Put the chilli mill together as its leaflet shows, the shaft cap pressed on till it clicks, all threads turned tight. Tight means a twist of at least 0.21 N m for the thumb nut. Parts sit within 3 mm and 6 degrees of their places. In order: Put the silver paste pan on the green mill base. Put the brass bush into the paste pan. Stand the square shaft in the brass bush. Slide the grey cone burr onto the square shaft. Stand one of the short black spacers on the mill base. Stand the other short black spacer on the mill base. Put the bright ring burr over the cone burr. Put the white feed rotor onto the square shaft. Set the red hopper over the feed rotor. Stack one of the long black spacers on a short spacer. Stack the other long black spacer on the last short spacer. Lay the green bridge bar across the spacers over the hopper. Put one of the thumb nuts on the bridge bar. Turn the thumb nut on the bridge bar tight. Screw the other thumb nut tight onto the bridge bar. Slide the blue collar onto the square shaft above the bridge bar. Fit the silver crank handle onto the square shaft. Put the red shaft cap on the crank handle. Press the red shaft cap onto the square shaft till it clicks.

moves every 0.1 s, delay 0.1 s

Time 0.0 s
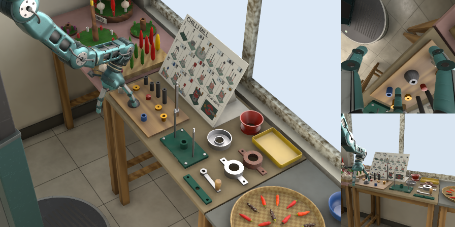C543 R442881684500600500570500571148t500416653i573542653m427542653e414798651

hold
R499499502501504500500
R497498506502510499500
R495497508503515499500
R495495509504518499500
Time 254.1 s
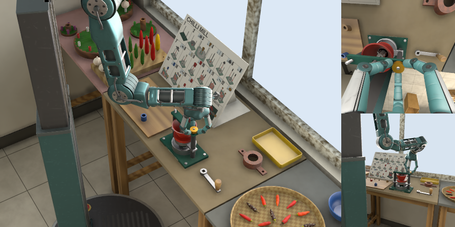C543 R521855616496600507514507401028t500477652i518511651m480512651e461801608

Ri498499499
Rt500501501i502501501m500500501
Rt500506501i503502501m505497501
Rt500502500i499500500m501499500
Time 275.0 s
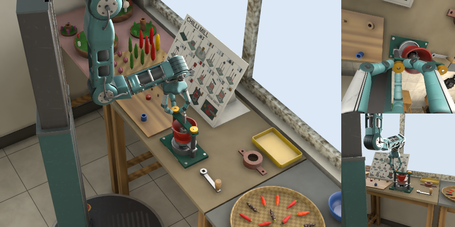C543 R504854642505600491504491400025t500480651i519511652m482511652e439801606

R500499499503550495500t500504499i495497498m505497498
R501499499503548496500t500501500i499499500m501499500
R501499500503541496500t500500499i501501500m499501500
R501500500501509498500t500499499i502501500m498501500
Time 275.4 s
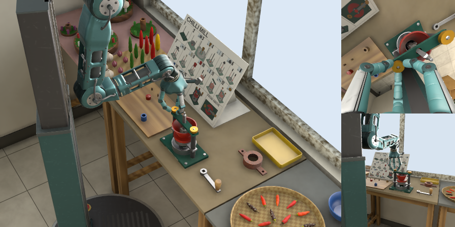C543 R504854642504600492444496417025t500479652i519511652m482510652e433799602

R500500500498475502500
R500501499497456504500
R500500501498451504500i499500500
R500500501498449504500
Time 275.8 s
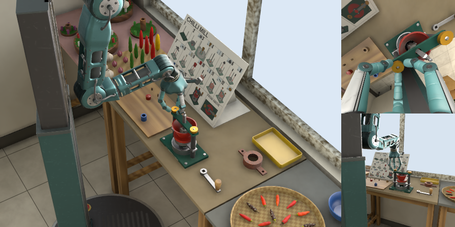C543 R504854642505600491460494409029t500478651i520512652m480511652e434800603

R500500500498448504500t500498501i500500501m500500501
R501500500498449504500i497498501m503498501
R501500500497452504500
R500500500498482502500t500501500i499499499m501499499
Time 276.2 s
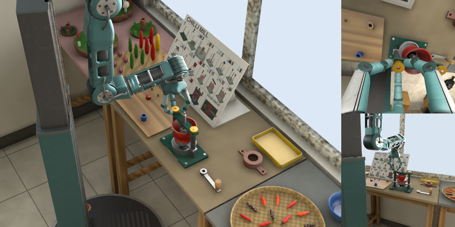C543 R504854642506600493541491409029t500476652i519511653m481511653e447801609

R500500500501522499500t500504498i496498497m504497497
R499500500502545497500t500507497i492496495m509495495
R499499500503551496500t500508497i490494495m511494495
R499499500503552496500t500506498
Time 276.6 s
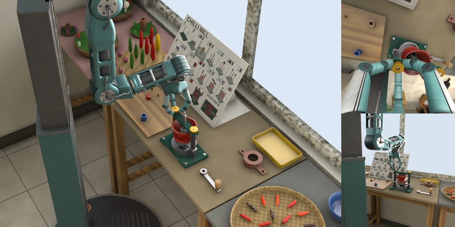C543 R504854642505600492521491403025t500479651i518510651m482511652e443801608

R499499500503552496500t500505498i492495496m508495496
R499499500503550495500t500502499i497498499m503498499
R499499501503548495500t500499500i501500500m499500500
R500499501502524497500i501501500m499501500
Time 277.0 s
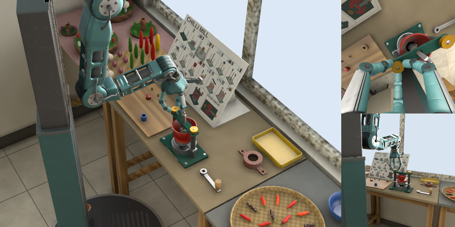C543 R504854642504600492450495413025t500479651i518510651m482510652e434800602

R500499501500487500500
R500500500498462502500
R501500501497452503500
R501500501497450504500
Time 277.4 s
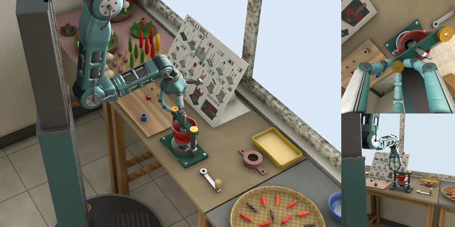C543 R504854642505600492462495408028t500477651i519511652m481511652e435800604

R501500500498449504500
R501500500498449504500t500502501i502501501m499501501
R501500500497449504500
R500500500498468503500t500498501i500500501m501500500
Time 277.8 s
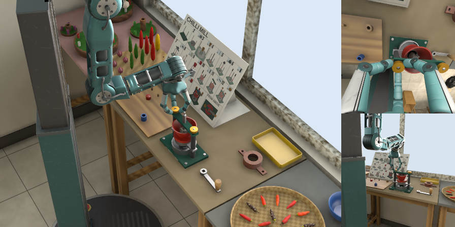C543 R504854642506600492525491404028t500478651i520511652m481511652e443801608

R500500500500506500500t500501499i495497498m505497498
R500500499502537498500t500505497i491495496m510494496
R499499499503550496500m508495496
R499499500503551496500m508495496
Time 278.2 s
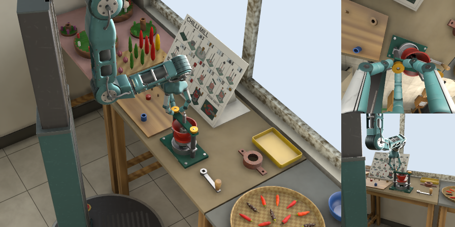C543 R504854642505600492528491404026t500478652i518510651m481511652e444801608

R499499500502551496500t500505498i493496497m508495496
R499499500502550496500t500503499i496498498m504497498
R499499500503549495500t500501500i499500500m500500501
R500499501503536496500t500499500i501500500m499501500
